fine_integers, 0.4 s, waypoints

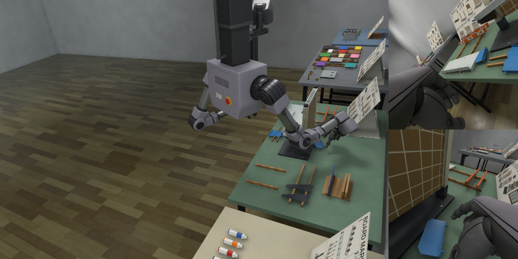R 534 -188 37, -28 32 -90, 76 65 -1, 64, tips 15 -7 125, 25 100 126, 5 44 74, -11 40 66, -27 37 60. L 352 305 86, 26 11 -96, -96 11 -24, 24, tips 15 -27 125, 22 -66 125, 5 -66 125, -11 -40 66, -27 -38 59. Base. Camera -881 -1204 1095, 39 78 -49, 86 -50 -10
53434,-18768,3715,-11471,-24735,-2425,6376,1501,-715,12454,2534,9970,12559,500,4352,7406,-1133,4029,6586,-2701,3748,5966,35218,30525,8604,-19342,21219,-1321,2410,1537,-2702,12481,2217,-6603,12499,500,-6620,12482,-1131,-4010,6563,-2713,-3799,5920,0,0,0

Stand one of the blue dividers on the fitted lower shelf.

55288,-16997,2868,-9712,-24297,-2410,6391,1489,-718,12474,2485,9978,12556,500,4366,7357,-1152,4017,6565,-2728,3733,5918,35188,30530,8596,-19348,21234,-1325,2460,1535,-2675,12434,2226,-6598,12501,500,-6625,12478,-1140,-4008,6573,-2743,-3802,5870,-14,0,-1
